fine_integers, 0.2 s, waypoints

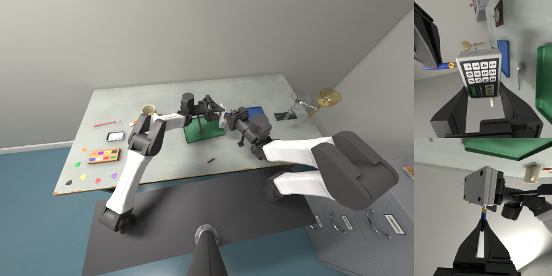R 414 -179 211, 93 35 -7, -35 93 5, 8. L 481 -178 146, 5 -99 -10, 10 10 -99, 65. Camera 19 -12 729, 49 -9 -87, -18 -98 0
41400,-17948,21146,-2583,16342,3153,814,48075,-17799,14630,626,22555,-20370,6454

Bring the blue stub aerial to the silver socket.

41155,-17919,21083,-792,16477,1838,0,47938,-17947,14621,750,22510,-20347,5453
